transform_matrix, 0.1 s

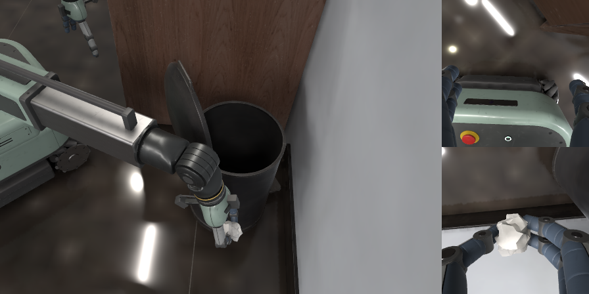R 327 -816 343, 20 -23 -95, 75 66 0, 22, tips 0 -24 145, 12 15 146, -12 16 146. L 405 -58 337, 0 0 -100, 0 -100 0, 126, tips 0 75 145, 12 -74 147, -12 -74 147. Camera 29 -1041 1136, 44 41 -80, 75 -66 7
right matrix: -0.635 0.747 0.198 0.327 0.711 0.665 -0.229 -0.816 -0.302 -0.005 -0.953 0.343; gripper: 0.022; thumb: 0.000 -0.024 0.145; index: 0.012 0.015 0.146; middle: -0.012 0.016 0.146
left matrix: 1.000 0.000 0.001 0.405 0.000 -1.000 0.002 -0.058 0.001 -0.002 -1.000 0.337; gripper: 0.126; thumb: 0.000 0.075 0.145; index: 0.012 -0.074 0.147; middle: -0.012 -0.074 0.147

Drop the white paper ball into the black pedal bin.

right matrix: -0.688 0.698 0.197 0.354 0.656 0.715 -0.244 -0.827 -0.311 -0.038 -0.950 0.401; gripper: 0.007; thumb: 0.000 -0.018 0.143; index: 0.012 0.011 0.144; middle: -0.012 0.012 0.144
left matrix: 1.000 0.000 0.000 0.405 0.000 -1.000 0.001 -0.058 0.000 -0.001 -1.000 0.337
